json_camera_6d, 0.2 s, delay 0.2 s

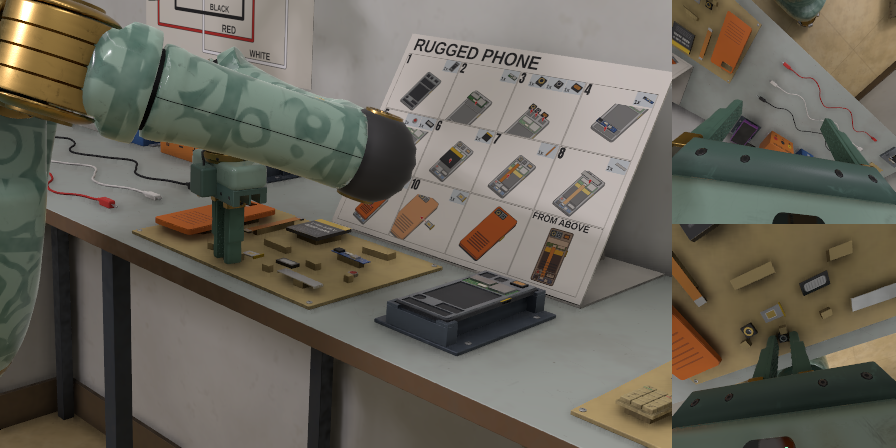R -136 33 1326, -4 96 29, 55 27 -79, 17. L -311 -335 1507, -4 96 28, -93 -14 35, 110. Camera 429, 4 -96 -29
{"right": {"position": [-0.136, 0.033, 1.326], "rotation": [0.833, -0.125, 0.539, 0.551, 0.265, -0.791], "gripper": 0.017}, "left": {"position": [-0.311, -0.335, 1.507], "rotation": [-0.373, 0.250, -0.894, -0.927, -0.137, 0.348], "gripper": 0.110}}

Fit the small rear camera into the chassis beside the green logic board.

{"right": {"position": [-0.136, 0.034, 1.326], "rotation": [0.838, -0.129, 0.531, 0.545, 0.264, -0.796], "gripper": 0.009}, "left": {"position": [-0.311, -0.335, 1.507], "rotation": [-0.373, 0.250, -0.894, -0.927, -0.137, 0.348], "gripper": 0.110}}
